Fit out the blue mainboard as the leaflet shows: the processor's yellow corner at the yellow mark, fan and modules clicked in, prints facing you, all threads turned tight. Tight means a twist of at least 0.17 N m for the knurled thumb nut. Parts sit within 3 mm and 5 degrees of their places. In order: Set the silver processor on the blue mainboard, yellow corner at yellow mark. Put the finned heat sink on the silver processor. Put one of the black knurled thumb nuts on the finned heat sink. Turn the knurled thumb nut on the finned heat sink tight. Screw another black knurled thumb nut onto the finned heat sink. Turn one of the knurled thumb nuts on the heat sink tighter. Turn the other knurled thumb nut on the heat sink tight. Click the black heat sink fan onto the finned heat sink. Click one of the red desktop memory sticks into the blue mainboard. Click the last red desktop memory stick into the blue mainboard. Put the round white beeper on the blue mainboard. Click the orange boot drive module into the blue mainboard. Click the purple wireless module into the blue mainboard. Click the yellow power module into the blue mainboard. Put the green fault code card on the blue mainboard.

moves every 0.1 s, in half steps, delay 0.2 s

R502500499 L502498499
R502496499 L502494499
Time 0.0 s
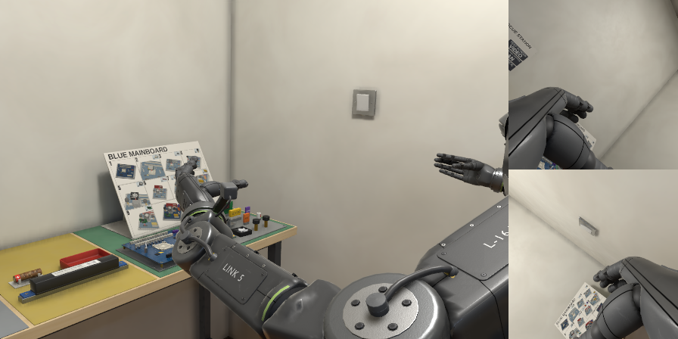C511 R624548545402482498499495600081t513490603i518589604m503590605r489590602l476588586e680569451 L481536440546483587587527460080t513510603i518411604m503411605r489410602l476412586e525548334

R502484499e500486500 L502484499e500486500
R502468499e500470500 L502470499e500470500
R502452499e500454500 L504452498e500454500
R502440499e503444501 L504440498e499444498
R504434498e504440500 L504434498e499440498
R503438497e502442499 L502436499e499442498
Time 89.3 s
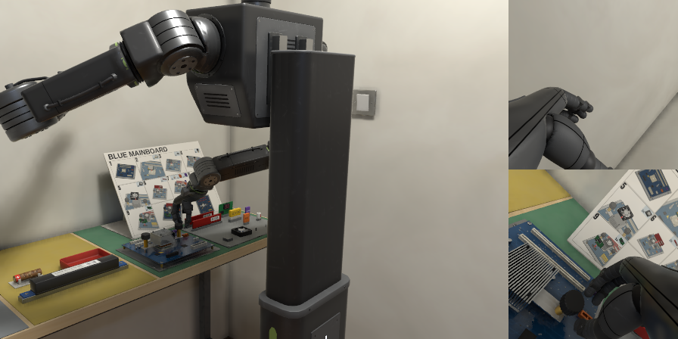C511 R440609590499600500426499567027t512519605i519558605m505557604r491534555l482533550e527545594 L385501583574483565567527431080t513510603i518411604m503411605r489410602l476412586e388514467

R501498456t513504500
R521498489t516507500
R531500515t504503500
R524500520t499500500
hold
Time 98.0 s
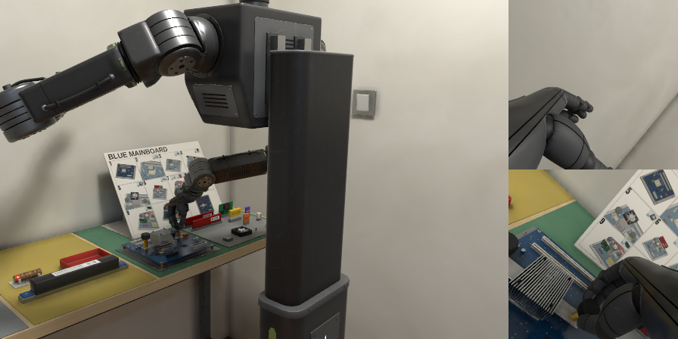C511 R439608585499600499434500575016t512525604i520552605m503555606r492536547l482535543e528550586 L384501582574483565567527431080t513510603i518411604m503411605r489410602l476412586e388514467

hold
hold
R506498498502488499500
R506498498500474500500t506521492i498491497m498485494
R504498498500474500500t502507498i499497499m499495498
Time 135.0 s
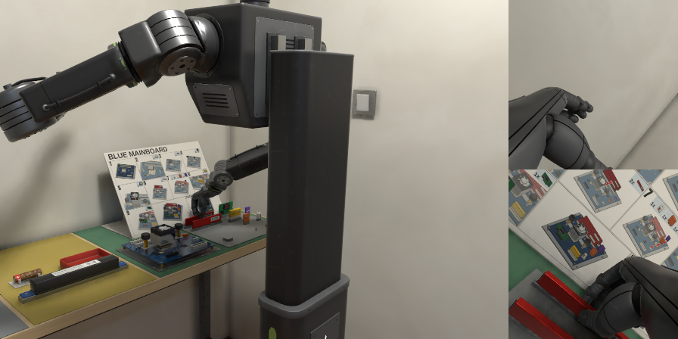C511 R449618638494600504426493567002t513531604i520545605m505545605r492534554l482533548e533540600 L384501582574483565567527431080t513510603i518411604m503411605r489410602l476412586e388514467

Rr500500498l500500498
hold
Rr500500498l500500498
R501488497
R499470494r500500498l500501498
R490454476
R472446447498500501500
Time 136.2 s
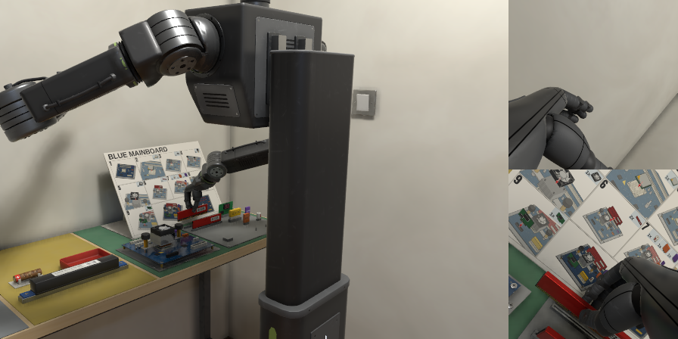C511 R442607624494600503426493567002t513531604i519545605m505545605r492534548l482535543e533542598 L385501582574483565567527431080t513510603i518411604m503411605r489410602l476412586e388514467

R433494374496500502500e442536447
R434502378e438534442
R437510384e436528438
R447520403499500503500
R464528433
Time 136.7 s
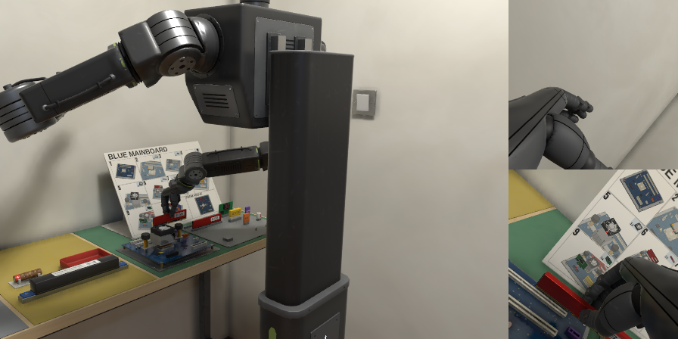C511 R427606598493600501426494567002t512531604i519545605m505545605r492535547l482535543e521549587 L384501582574483565567527431080t513510603i518411604m503411605r489410602l476412586e388514467

R481528462
R495518483498498501500
hold
hold
hold
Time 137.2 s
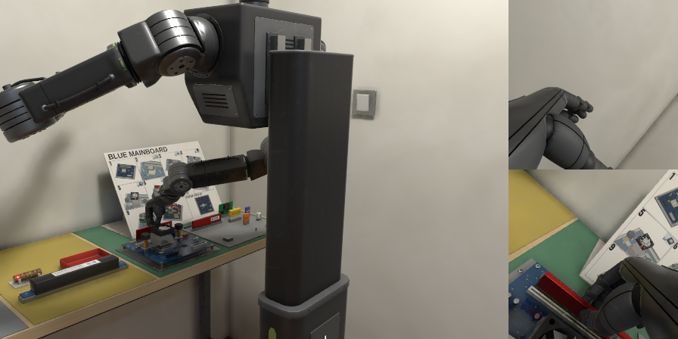C511 R420611587492600500426494567002t512531604i519545605m505545605r492535547l482535543e515551580 L384501582574483565567527431080t513510603i518411604m503411605r489410602l476412586e388514467

hold
hold
hold
R503498501
R503498503
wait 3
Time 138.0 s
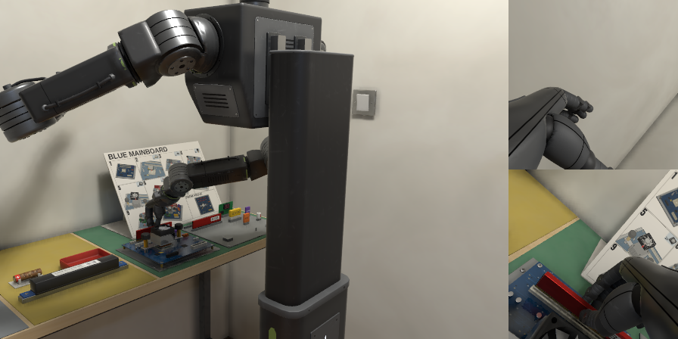C511 R421611587492600500426494567002t512531604i519545605m505545605r492535547l482535543e515551581 L384501582574483565567527431080t513510603i518411604m503411605r489410602l476412586e388514467

R502500499497502503500
R502502499493502505500
R502506499
R502508499
R502510499500500500500
R502508499503500497500
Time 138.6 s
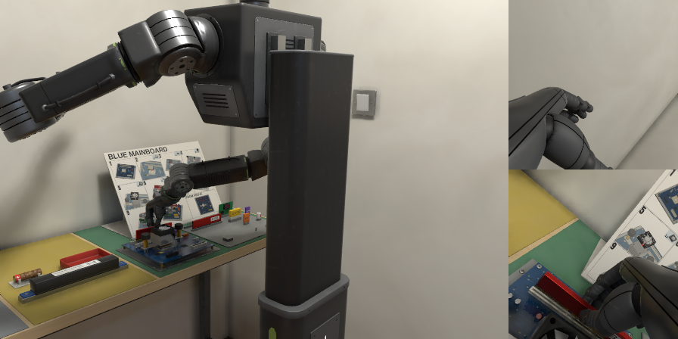C511 R420612587490600498427495568002t512531604i519545605m505545605r492535547l482535543e516551580 L384501582574483565567527431080t513510603i518411604m503411605r489410602l476412586e388514467

R502506499505500496500
R502502499505500496500
R501500497
hold
R502500499502500499500
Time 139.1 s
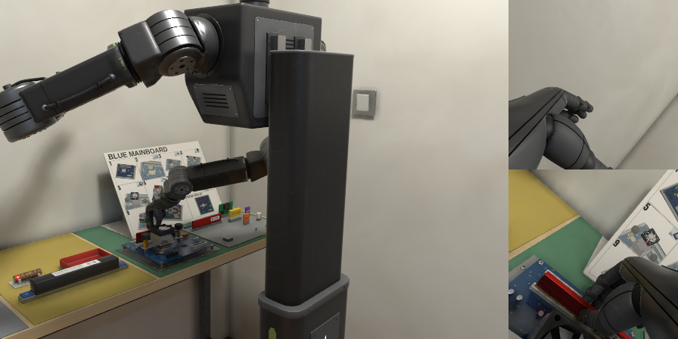C511 R420614587493600500426495568002t512531604i519545605m505545605r492535547l482535543e515552580 L384501582574483565567527431080t513510603i518411604m503411605r489410602l476412586e388514467

hold
hold
hold
R502502499t503520492i498488495m500490495
R502506499t504528486i497485492m499486492r499501500
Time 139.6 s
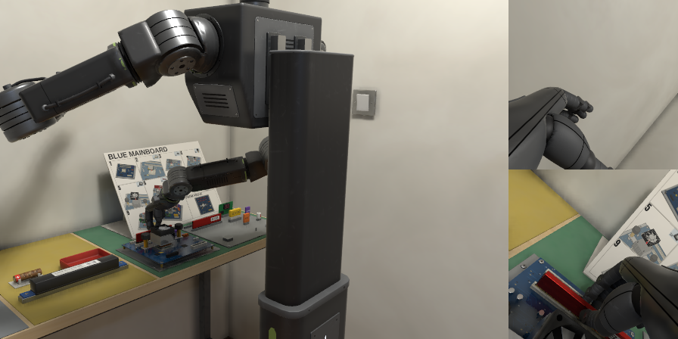C511 R420614587493600501426495568002t512531604i519545605m505545605r492535547l482535543e514552579 L384501582574483565567527431080t513510603i518411604m503411605r489410602l476412586e388514467

R502510499
R503514501t503529485i496484492m498486492
R504516500t504529485i496485493
R504520500
hold
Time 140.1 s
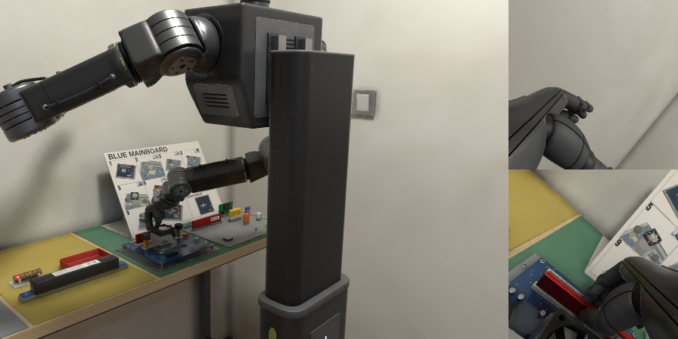C511 R420614587493600501426494567000t512532604i520544605m504545604r491536547l482535543e514552579 L385501582574483565567528431080t513510603i518411604m503411605r489410602l476412586e388514467

hold
hold
hold
R503508501t503523490i495489496m500490495
R501500502t501508498i498496499m500496499
R501498502t500499500i501500500m501500500
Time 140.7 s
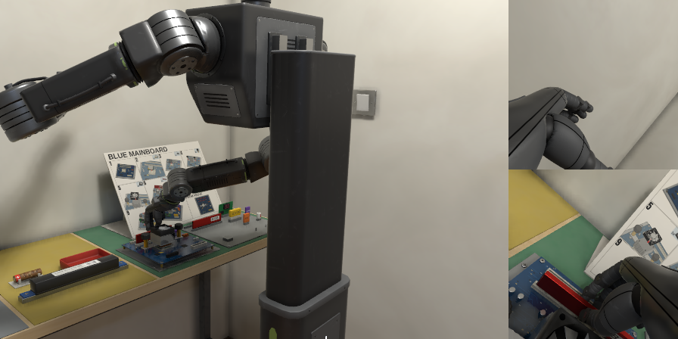C511 R420615587493600501427494568000t513531604i522544605m503544604r491536547l482535543e513552579 L385501582574483565567528431080t513510603i518411604m503411605r489410602l476412586e388514467

Rt500499500i501501500m501501500
Rt500499499i501502499m500502499
Rt500499499i500503499m500503499
Rt500498499i501504499m500504500
Ri501503500
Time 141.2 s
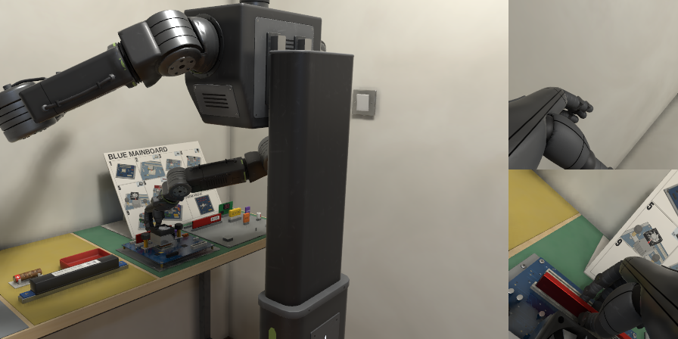C511 R420615587493600500426495568006t512527604i522546605m503546604r491536547l482535543e514552579 L384501582574483565567527431080t513510603i518411604m503411605r489410602l476412586e388514467

R503488501t501497500i500507501m500505501r500499502l500499502
R503470501t500498501i499506501m501505501r500498503l500498503
R512456512i498505501r500499505l501498505
R528454529i498502500m501502500r500499504l500500503e529488537
R551460557502500499500m501501500r500500503l500500503
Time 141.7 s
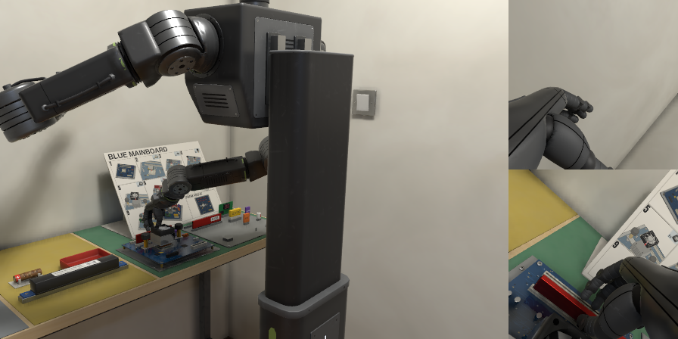C511 R420611588493600501426495567017t512524604i522554605m504553605r491534550l482533546e515551580 L384501582574483565567527431080t513510603i518411604m503411605r489410602l476412586e388514467

R571472583i499500500
R586482598r500500502
R592492606502500499500l501500501
R595500609
R595506609504500498500r500500501e571456554
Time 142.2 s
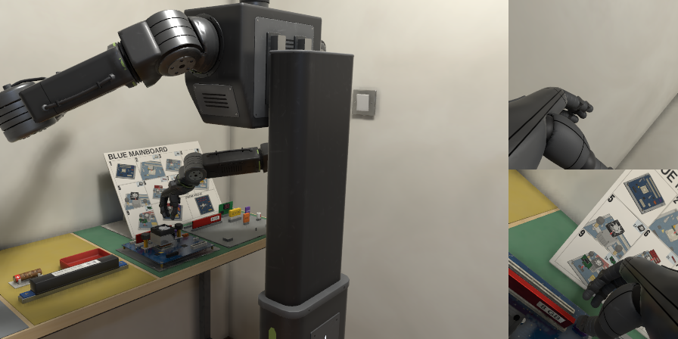C511 R434605604494600502426494567018t512524604i520554605m505554605r491534554l481533549e529547591 L384501582574483565567527431080t513510603i518411604m503411605r489410602l476412586e388514467

R593512608
R588522603
R578530588502500499500
R559534566
R537530541502500499500
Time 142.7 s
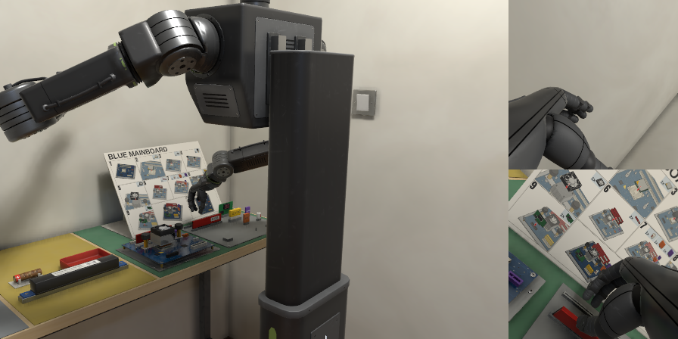C511 R453609626494600503426494567017t512524604i520554605m505554605r491534555l482533549e543538600 L385501582574483565567527431080t513510603i518411604m503411605r489410602l476412586e388514467

hold
hold
hold
hold
hold
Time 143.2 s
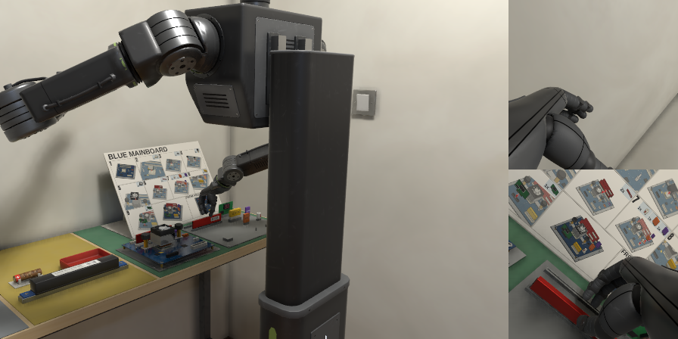C511 R457613632495600504426494567017t512524604i520554605m505554605r491534555l482533549e544538601 L385501582574483565567527431080t513510603i518411604m503411605r489410602l476412586e388514467

hold
hold
R501500497
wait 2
R498510496
R498520494502500499500
R498526494
R499524498
R499516498
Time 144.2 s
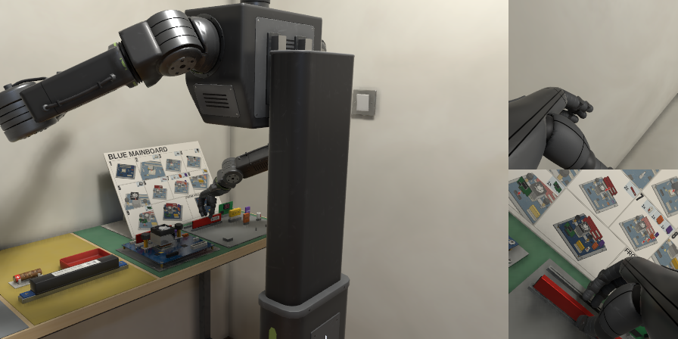C511 R457616631495600504426494567017t512524604i520554605m505554605r491534555l482533549e543539599 L385501582574483565567527431080t513510603i518411604m503411605r489410602l476412586e388514467

hold
hold
Rt500503500i500497500m500498500
Rt500505500i500495500m500496500
Ri500495500m500496500
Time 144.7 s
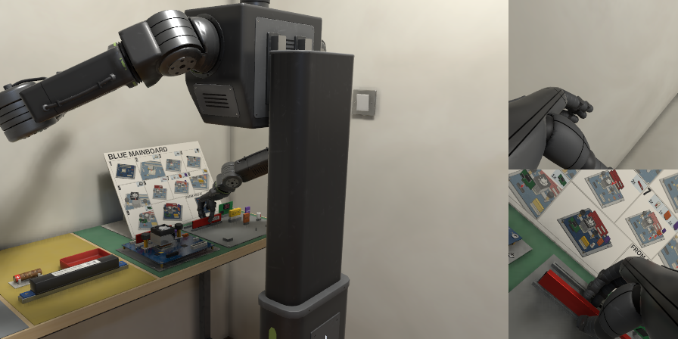C511 R457618631495600504426493567017t512525604i520554605m505554605r491534555l482533549e542540598 L385501582574483565567527431080t513510603i518411604m503411605r489410602l476412586e388514467

Rt500505500i500495500m500496500
Rt500505500i500494500m500496500
Ri500494500m500495500
Rt500502500i500498500m500495500
Rt500500499i499500499m500497500
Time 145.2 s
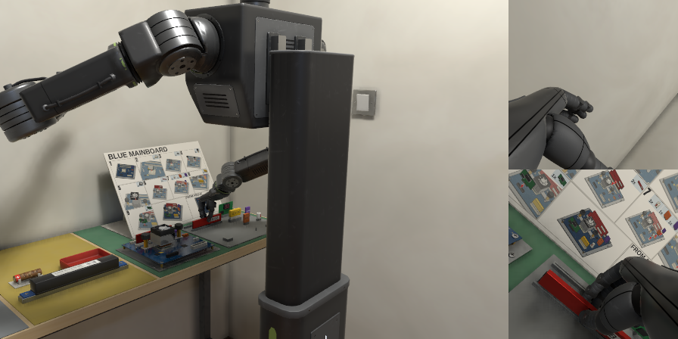C511 R457618631495600504426493567004t512530605i521547606m505547605r491534555l482533549e542540598 L384501582574483565567527431080t513510603i518411604m503411605r489410602l476412586e388514467

Rt501508497i499495498m500499498
Rt502514495i498493497m500497497r500500498l500500498
Rt502518494i498491497m500495497
Rr500500498l501500498
Ri498491497r500500498l501500498
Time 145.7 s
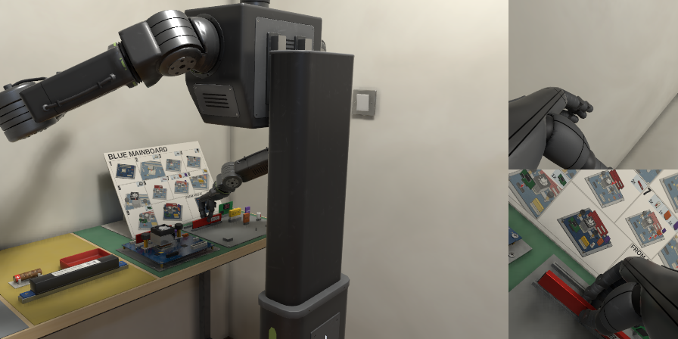C511 R457618631495600504426493567002t513532604i520546606m506546605r491534554l482533548e542540598 L384501582574483565567527431080t513510603i518411604m503411605r489410602l476412586e388514467

Rt501515495m499493497r500500498
Ri498490496r500500498l500500498
hold
Rr500500498l500500498
R501488497
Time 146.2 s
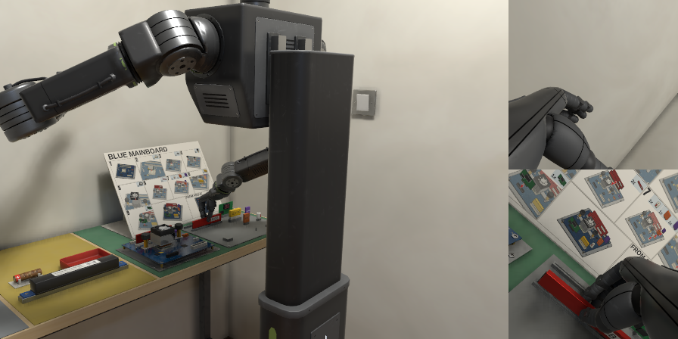C511 R457618631495600504426493567002t512532605i521545606m505546605r492534551l482533546e542540598 L384501582574483565567527431080t513510603i518411604m503411605r489410602l476412586e388514467

R500470496
R486454482t502516494r500501498l500501499
R460448458499500503500
R435452435e471512493
R416460417500500504500e451524482
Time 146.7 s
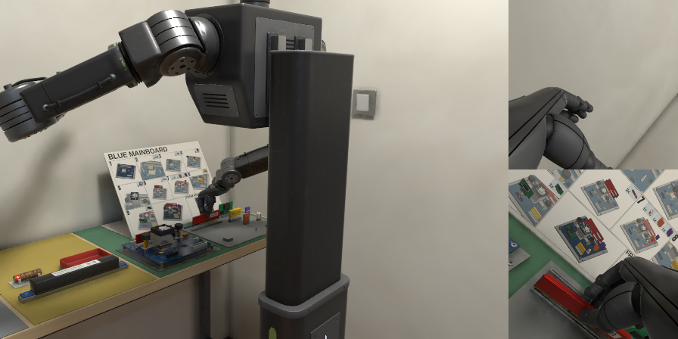C511 R454612629495600504426493567002t512531605i521545606m505546605r492535548l482534544e543539599 L385501582574483565567527431080t513510603i518411604m503411605r489410602l476412586e388514467

R407470407
R403478402500500504500
R402486401i498492497r500501499l500501499
R402492401500500504500
R405500402500500504500e412528447
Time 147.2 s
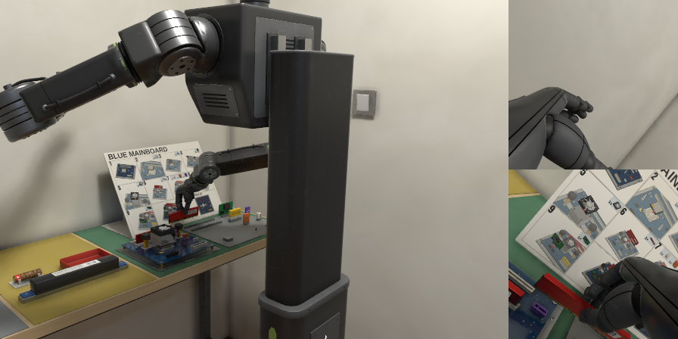C511 R435606610492600504427491567002t512531605i521545606m505546605r492535548l482535543e530546593 L384501582574483565567527431080t513510603i518411604m503411605r489410602l476412586e388514467

R409508406500500504500e411520445
R425518423
R450528445499498503500
R474526470499498503500
R492516486499500503500
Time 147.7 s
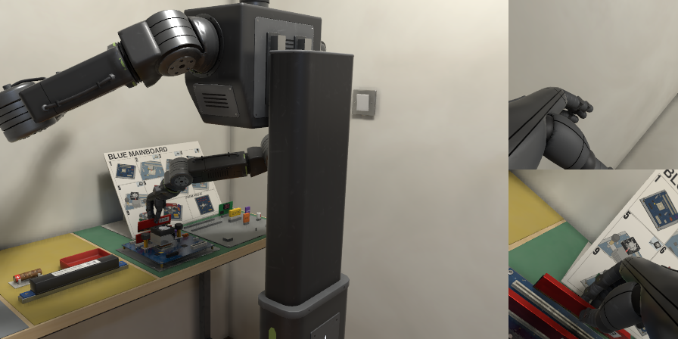C511 R417609592490599504427490567002t512531605i521545606m506546605r492536547l481535543e513550582 L384501582574483565567527431080t513510603i518411604m503411605r489410602l476412586e388514467

R500506496
hold
R503500501
hold
hold
R501498502497504497500
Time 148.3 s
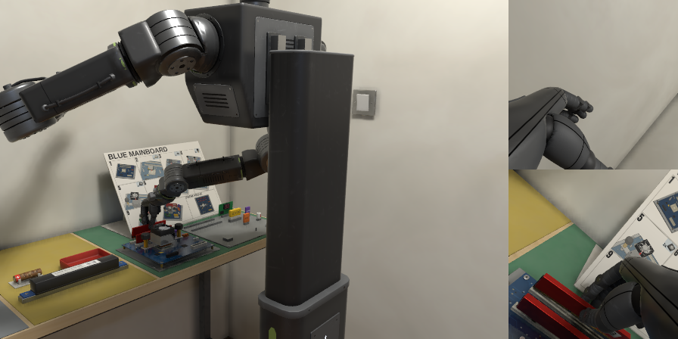C511 R416611591489599504427490567002t512531605i521545606m506546605r492536547l481535543e512551580 L384501582574483565567527431080t513510603i518411604m503411605r489410602l476412586e388514467

R502500504495508493500
R500500504492512492500
R500500504492512491500
hold
Rt504516494m499493496
R502498499499502498500
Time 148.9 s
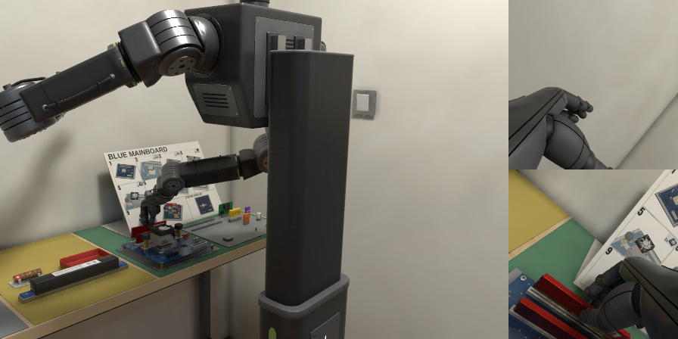C511 R415611591494600500431496572002t512531605i521545606m506546605r492536547l481535543e509550579 L384501582574483565567527431080t513510603i518411604m503411605r489410602l476412586e388514467

R502498499500502500500
hold
hold
R502500499500498500500
R501502497497496499500
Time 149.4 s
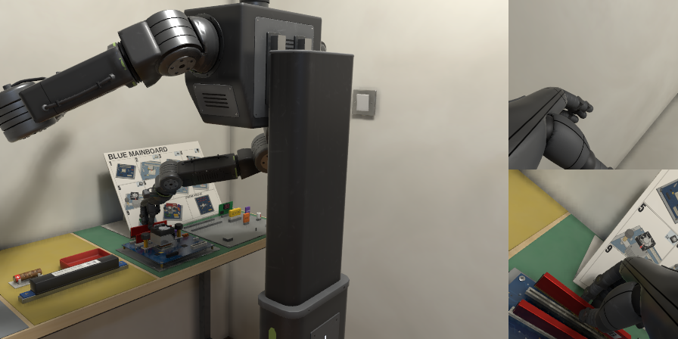C511 R415611592495600499432497573002t513531605i521545606m505546605r492536547l481535543e508550579 L384501582574483565567527431080t513510603i518411604m503411605r489410602l476412586e388514467

R501504497
R502506499
R502508499502498499500
R502506499505500496500
R502506499505500496500
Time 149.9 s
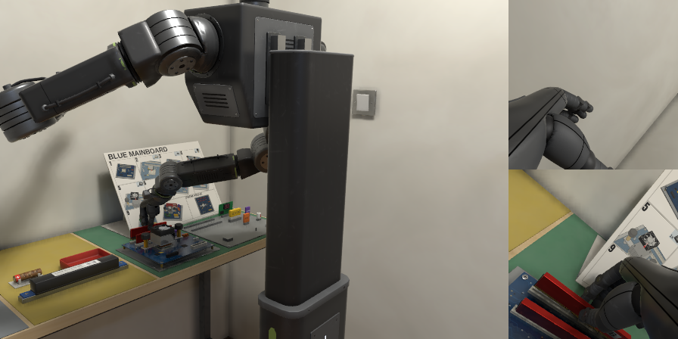C511 R415613591496600498431499572002t513531605i521545606m505546605r492536547l481535543e508550579 L384501582574483565567527431080t513510603i518411604m503411605r489410602l476412586e388514467

R502504499505500496500
R502502499
hold
hold
hold
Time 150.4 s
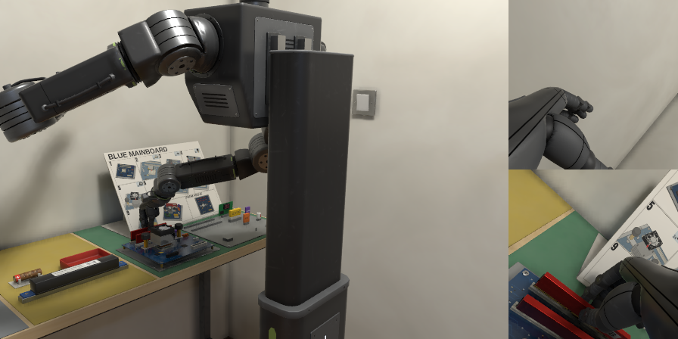C511 R415614591498600501430498572002t513531605i521545606m505546605r492536547l481535543e506550578 L384501582574483565567527431080t513510603i518411604m503411605r489410602l476412586e388514467

hold
hold
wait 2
R503504501t503524489i496488495m499490495
R503508501t505531483i495484493m499486492
R503510501t505532482i495484492
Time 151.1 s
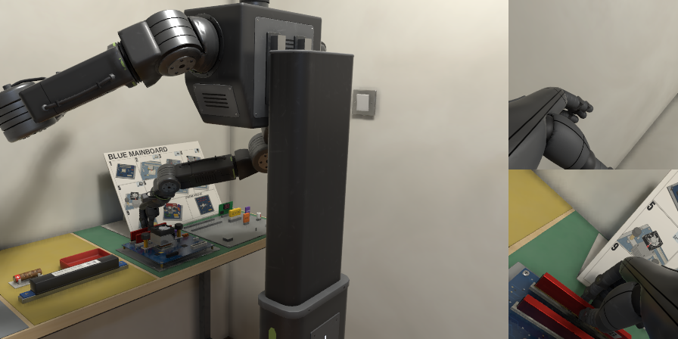C511 R415614591498600501430498572002t513531605i521545606m505546605r492536547l481535543e506550578 L384501582574483565567527431080t513510603i518411604m503411605r489410602l476412586e388514467

R504514500i495484492m500486492
R503516501i497483492
R503520503
hold
hold
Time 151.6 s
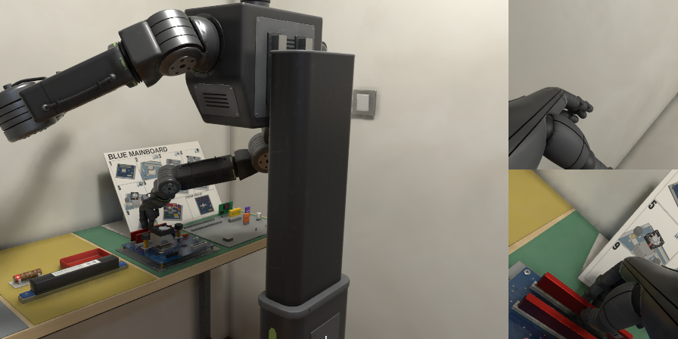C511 R415615591498600501430498572000t512532604i521544605m504545604r492536547l481535543e505550578 L385501582574483565567528431080t513510603i518411604m503411605r489410602l476412586e388514467

hold
hold
R503508503t504525489i496488495m500490495
R502502504t501509497i499496498m500497498
R502500504t500499500i501500500m500501500
Ri502501500
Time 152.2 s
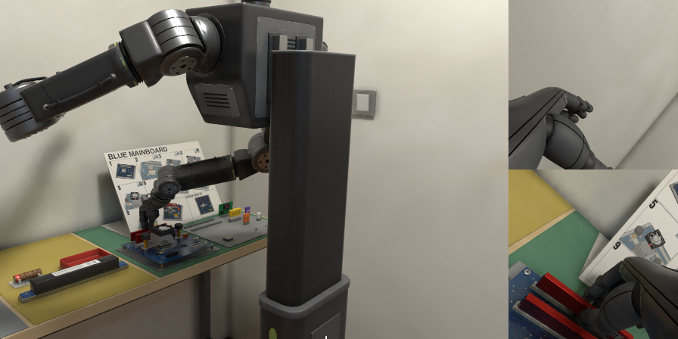C511 R415615591498600501430498572001t511531604i518544606m504545604r492536547l481535543e505550578 L385501582574483565567528431080t513510603i518411604m503411605r489410602l476412586e388514467

Rt501500499i501503500m500502500
Rt500500499i500503500m500503500
Rt500498499i500507500m500505500r500500501l500499501
Rt501498500m501504501r500498503l500500502
R503486501r500499505l500499503
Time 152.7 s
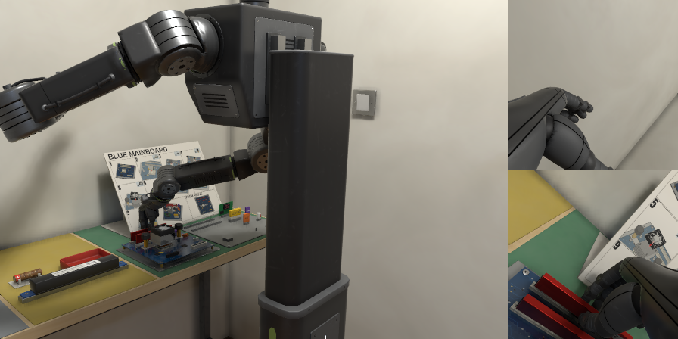C511 R415615592499600501430498572007t512527604i520547605m504548604r492536547l481535543e505550578 L384501582574483565567527431080t513510603i518411604m503411605r489410602l476412586e388514467

R503464501t501500500m501502501r500499503l501498505
R504444498r500500502
R504434498t500501500r500500502l500500502e510494522
R504442498l500500501
Rr500500502l500500501
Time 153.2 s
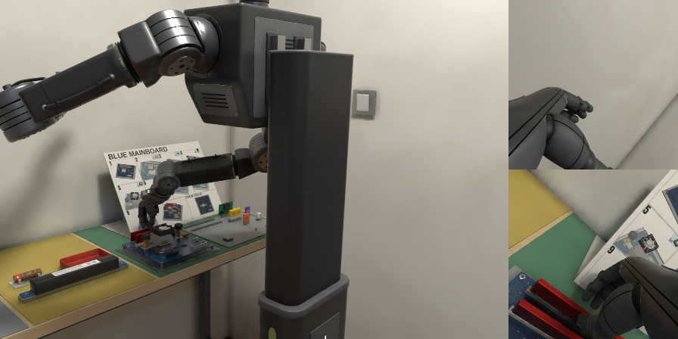C511 R415609592498600501430498572013t513526604i520552605m505552605r492534552l482533548e507550580 L384501582574483565567527431080t513510603i518411604m503411605r489410602l476412586e388514467

Rr500500502
Rl500500501
Rr500500502
R503498501
Rl501500501
